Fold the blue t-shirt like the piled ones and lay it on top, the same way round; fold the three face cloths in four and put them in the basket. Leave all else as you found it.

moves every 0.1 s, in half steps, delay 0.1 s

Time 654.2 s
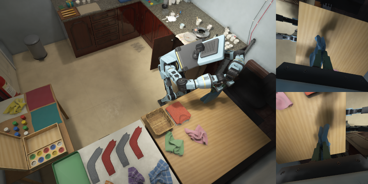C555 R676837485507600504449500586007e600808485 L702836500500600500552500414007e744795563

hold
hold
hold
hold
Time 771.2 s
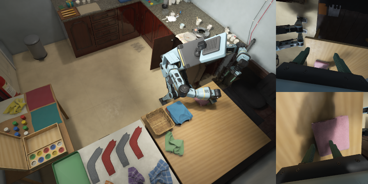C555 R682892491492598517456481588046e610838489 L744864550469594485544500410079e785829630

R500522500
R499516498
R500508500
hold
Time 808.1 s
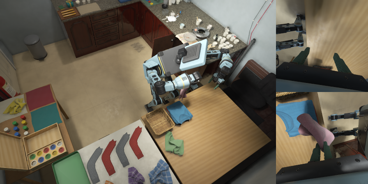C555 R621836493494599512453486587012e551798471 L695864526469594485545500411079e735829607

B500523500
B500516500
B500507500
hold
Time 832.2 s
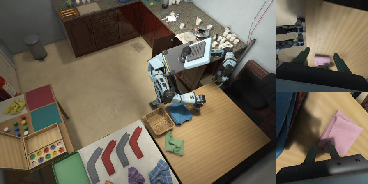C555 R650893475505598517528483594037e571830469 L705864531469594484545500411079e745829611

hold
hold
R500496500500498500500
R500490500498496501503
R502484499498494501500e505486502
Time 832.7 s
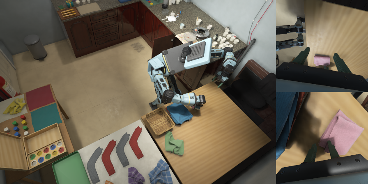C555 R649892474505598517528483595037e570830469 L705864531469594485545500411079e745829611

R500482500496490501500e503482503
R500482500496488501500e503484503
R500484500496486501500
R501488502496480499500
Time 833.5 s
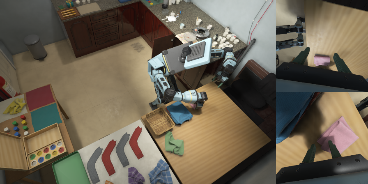C555 R650886476501599510501490599043e573825470 L705864531469594484545500411079e745829611

R510494522492468501500
R513496525493468498500e515486507
R514496527493470498503
R512496527494472500500
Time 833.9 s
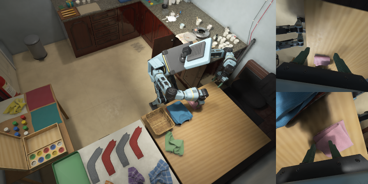C555 R653885481500600505477496597043e576823471 L705864531469594485545500411079e745829611

R511498526496474499500
R510500522496480499500
R507500514496486499500
R503500508
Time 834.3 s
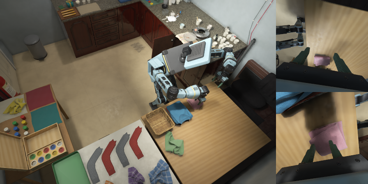C555 R655884486500600500460499592046e580822473 L705864531469594485545500411079e745829611

hold
hold
hold
R503500490502506499497
R506502481503512501494
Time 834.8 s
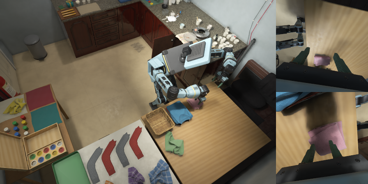C555 R655884486500600500459500591046e580822473 L705864531469594484545500411079e745829611

R507506474503520501500
R511508471504526501497
R511510471504528501500
R509514473504528501497
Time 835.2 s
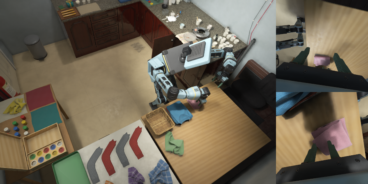C555 R657886481499600502472497596037e581824473 L705864531469594484545500411079e745829611

R506518476503530501500
R504520482503528501497e503504501
R503522486502520499500
R503524490504512499497
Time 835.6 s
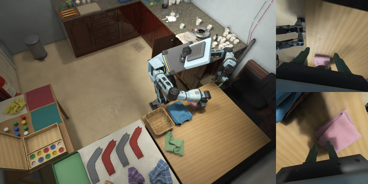C555 R658889476499600505493495600031e582826473 L705864531469594484545500411079e745829611

R501526496
R499520498502504499500
R499510498500502500500
hold
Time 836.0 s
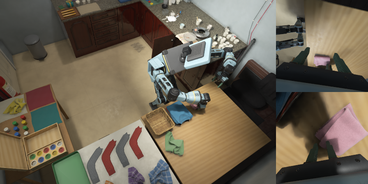C555 R659894475500600507499493600028e582829473 L705864531469594485545500411079e745829612

hold
R500504500504500501500
R500508500509500501500
R500510500509500501500
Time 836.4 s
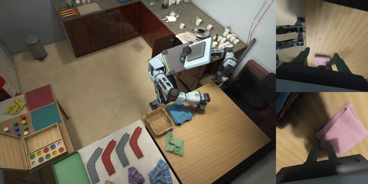C555 R659895475500600508499492600028e582830473 L705864531469594484545500411079e745829612

R500508500508500499500
R500504500
hold
hold
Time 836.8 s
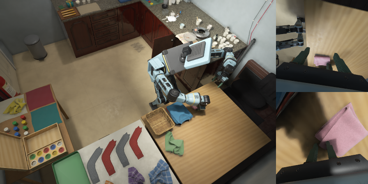C555 R659896475500599514499486599028e583832473 L705864531469594484545500411079e745829612

R500502500
R498504501
hold
R500504500
R501504502501500502496
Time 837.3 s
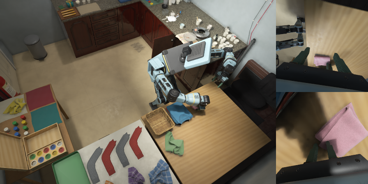C555 R658897475500599514499486599028e582832473 L705864531469594484545500411079e745829612

R499504504
R499502504500500500493
R499502504
R499502504500500500496
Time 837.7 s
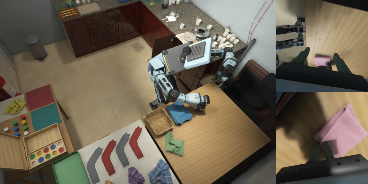C555 R658897475500599514499486599017e583833473 L705864531469594484545500411079e745829612

R500502506
R500502506500500500496
R500502506
R499502504500500500497
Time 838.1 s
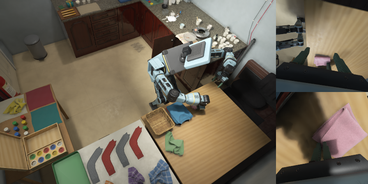C555 R658897477500599514499486599008e583833473 L705864531469594484545500411079e745829612

R499502504
R501502504
hold
hold
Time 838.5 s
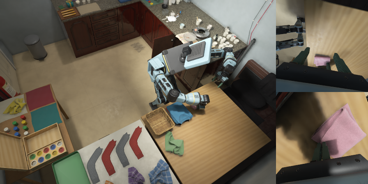C555 R658897477500599514500486599004e583833473 L705864531469594484545500411079e745829612

R500502500500500500490
hold
R500504500
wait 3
R496496499500504500500
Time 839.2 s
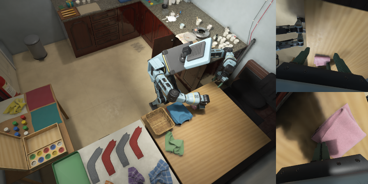C555 R658898478500599514500486599004e583833473 L705864531469594484545500411079e745829612

R490490497498508501500
R483486495497514499500
R481486494499520498500
R480488497500522500500
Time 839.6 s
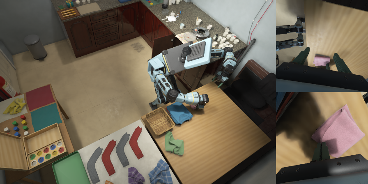C555 R656895477501599513507487599004e580831472 L705864531469594484545500411079e745829612

R480494499500522500500
R480498499500522500500
R478498499500522500500
R477498500501524502500
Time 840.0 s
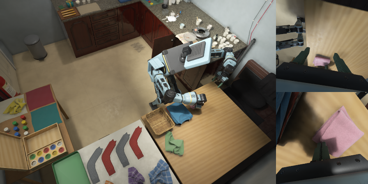C555 R651894477504599513523486596004e574830470 L705864531469594484545500411079e745829612

R477500502501524502500
R480502503500522500500e477488496
R480502503500520500500
R484502502500516500500
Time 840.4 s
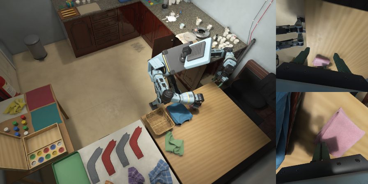C555 R647894477506599512539487591004e568829468 L705864531469594484545500411079e745829612

R488504502500512500500
hold
hold
hold
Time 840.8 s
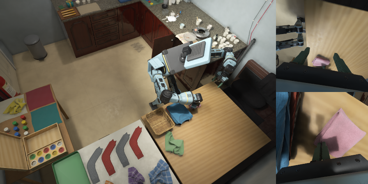C555 R645895478507599512545486588004e565828468 L705864531469594485545500411079e745829612

R498502494500502500511
R494502489500502500522
R493502488
R494502489
hold
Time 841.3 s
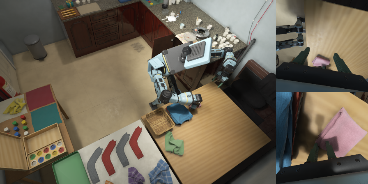C555 R644895476507599512546486588026e564828468 L705864531469594484545500411079e745829612

R499500498
hold
hold
R500494500500498500503
R500488500500496500505
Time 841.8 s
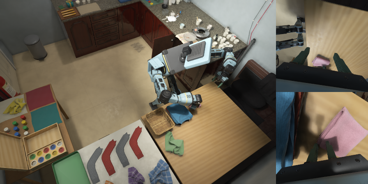C555 R643895475507599512546486588026e564829467 L705864531469594484545500411079e745829612

R500482500500494500500
R500476500500492500503
R500474500500488500500
R501478502500486500500
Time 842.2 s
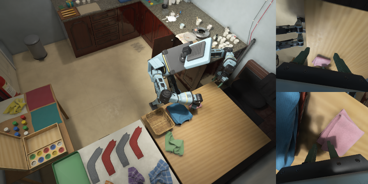C555 R643891475506599512542486590034e564827468 L705864531469594484545500411079e745829612

R502480506496480501500
R502480510492472503505
R504482518492470501500
R507484525492470501503e519482506
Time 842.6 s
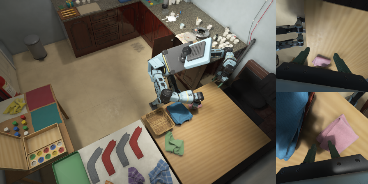C555 R644887476503599510528489595039e565825468 L705864531469594485545500411079e745829612

R510486533492468501500e520478508
R509486537492468501503
R510488539492472501500
R510492539492474503500
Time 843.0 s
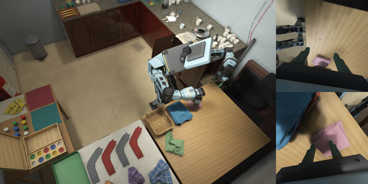C555 R646883483501600504505495600045e569821470 L705864531469594484545500411079e745829612

R510494533494480502500
R509496524496486501500
R504498511
R501500504500498500503
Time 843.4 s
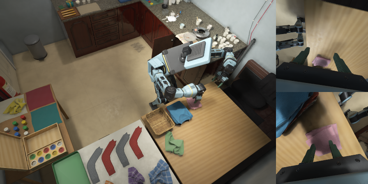C555 R648882490500600500490500599045e574819471 L705864531469594485545500411079e745829612

hold
hold
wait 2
R503508497500498500500
R507518495500496500500
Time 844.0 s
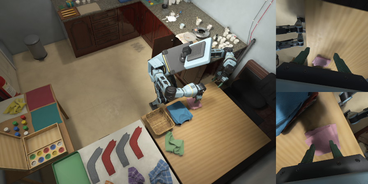C555 R648882490500600500489500599048e574819471 L705864531469594484545500411079e745829612

R509528497500492500500
R511532496500490500500
R509534497499492498500
R506532498499494498500
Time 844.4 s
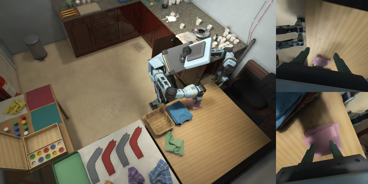C555 R649887489499600500483500599048e576823471 L705864531469594484545500411079e745829612

R501530497500496500500
R502528499e504508501
R502524499
R500516500
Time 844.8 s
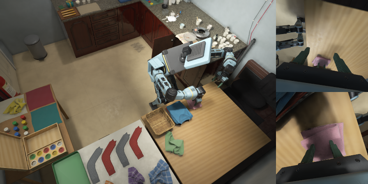C555 R650894489500600500480500598048e577826471 L705864531469594485545500411079e745829612

R500508500500500500497
R500504500500500500509
hold
hold
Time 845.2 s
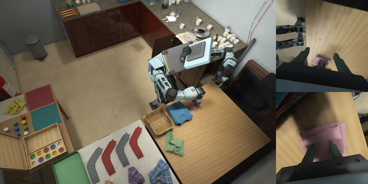C555 R650896489500600500480500598047e577827471 L705864531469594484545500411079e745829612

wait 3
R500504500
R500506500
R500506500
R500506500
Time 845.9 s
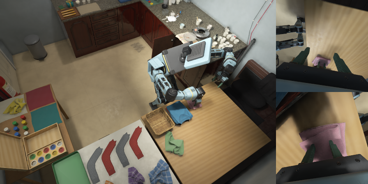C555 R650896489500600500480500598047e577827471 L705864531469594484545500411079e745829612

hold
R500506500
hold
R500506500
R500508500
R500508500500500500493
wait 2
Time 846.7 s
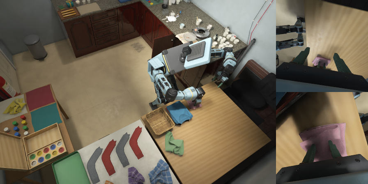C555 R650897489500600500480500598040e577827471 L705864531469594484545500411079e745829612

hold
R498506501502500499496
hold
hold
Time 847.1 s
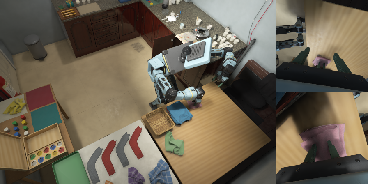C555 R650897489501600500480500598037e577827471 L705864531469594484545500411079e745829612

hold
R500508500501500502493
hold
hold
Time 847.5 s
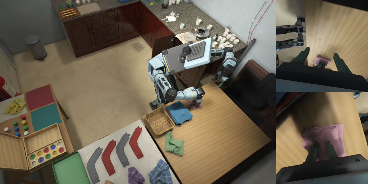C555 R650897489500600500480500598031e577828471 L705864531469594484545500411079e745829612

R498508501500500500500
R498506501500500500495
hold
R499508498
hold
R498508501500500500494
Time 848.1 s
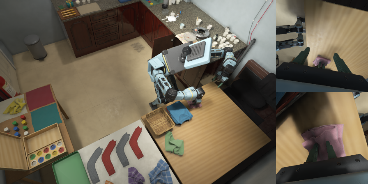C555 R650897489500600500480500598027e577828471 L705864531469594484545500411079e745829612

hold
R500506500500500500490
R500506500501500502490
R498508501501500502491
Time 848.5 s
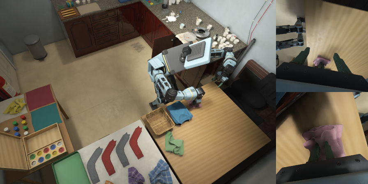C555 R650897489501600500480500598018e577828471 L705864531469594484545500411079e745829612

R498508501500500500491
R499508498500500500492
R499508498501500502492
R500508500501500502492
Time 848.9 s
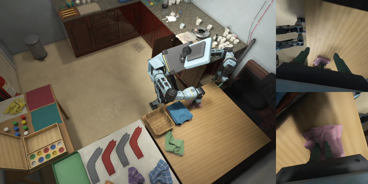C555 R650897489501600500480500598016e577828471 L705864531469594484545500411079e745829612

hold
hold
R500494500
R497488499
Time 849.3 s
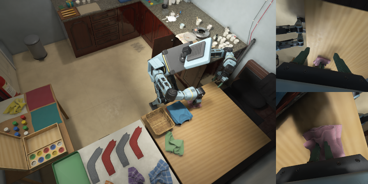C555 R650896489500600500480500598015e577828471 L705864531469594484545500411079e745829612

R497480499
R498472501500502500500
R500466500
R500466500
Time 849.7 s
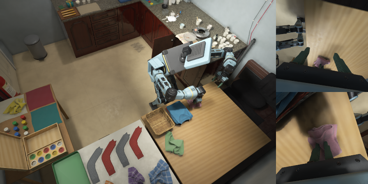C555 R650891489500600500481500598014e576826471 L705864531469594484545500411079e745829612

R500470500
R500476500
hold
R500496500
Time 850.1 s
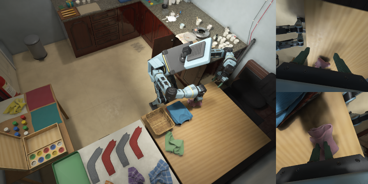C555 R650885489500600500481500598014e576823471 L705864531469594484545500411079e745829612

hold
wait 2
R500494500
R497486499
R496478499500498500500
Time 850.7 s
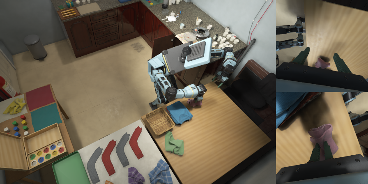C555 R650884489500600500481500598014e576822471 L705864531469594484545500411079e745829612

R496474499e497480503
R495470498
R492466495500498500500
R489462493
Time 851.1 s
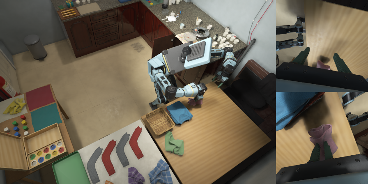C555 R649878488500600500480500598014e575818472 L705864531469594484545500411079e745829612

R487458494500498500500
R483456494500496500500
R479456490
R476458487500496500500
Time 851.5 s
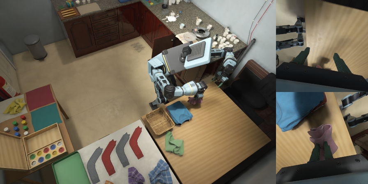C555 R646869487500600500478500597014e571815471 L705864531469594484545500411079e745829612

R472462487e472480500
R467470484501496502500e468482499
R463474481501494502500e463484499
R456480478500494500500
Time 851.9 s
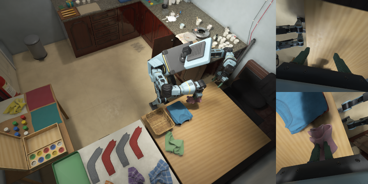C555 R639862484500600500475500597014e565811471 L705864531469594484545500411079e745829612

R448482474500494500500
R440486469500494500500
R434486465500492500500
R429488462500492500500
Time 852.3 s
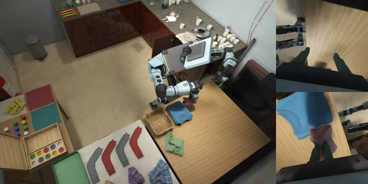C555 R628858477500600500471500596014e553810470 L705864531469594484545500411079e745829612

R424490460501494502500e425504504
R422492460501494502500e424502508
R424492460500494500500
R425494459500494500500
